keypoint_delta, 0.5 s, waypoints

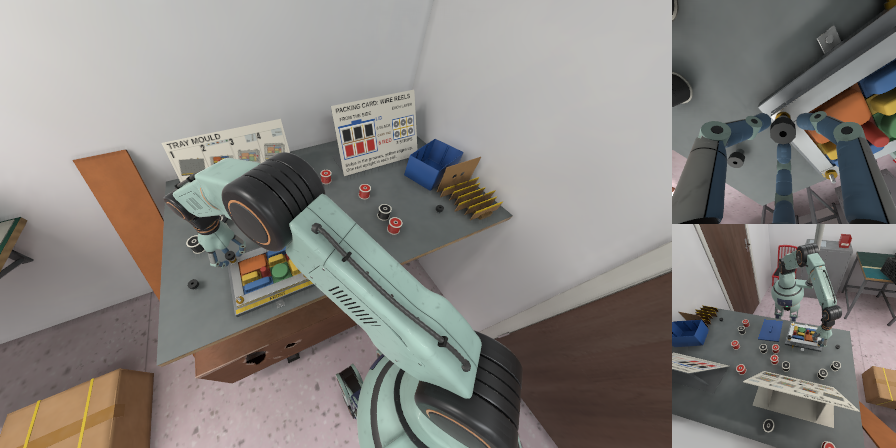R -342 630 365, 0 100 -1, 73 0 -68, 35, tips 0 -26 146, 22 13 146, -22 13 146. Base. Head -25 52. Camera 1521, 0 79 62, 100 0 0

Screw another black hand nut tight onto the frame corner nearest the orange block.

R499500500513500486487500514t500511500i491495500m509495500 B500500500 E500499
